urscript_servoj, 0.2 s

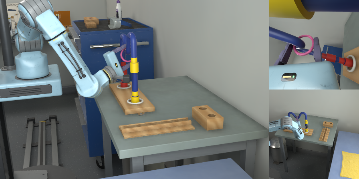R joints 84 63 29 109 -60 -100 -58, 448 -361 152, 89 31 32, 35 -5 -93, 62. Torso joints 504. Base. Camera 141 -1644 461, 23 92 -30, 97 -25 -3
servoj([1.4743, 1.1002, 0.5092, 1.9057, -1.0487, -1.7459, -1.0045])
rq_move(35)
set_torso([0.504])
set_base([0.000, 0.000, 0.0000])

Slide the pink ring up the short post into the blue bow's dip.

servoj([1.4743, 1.1053, 0.5067, 1.8996, -1.0582, -1.7501, -0.9970])
rq_move(52)
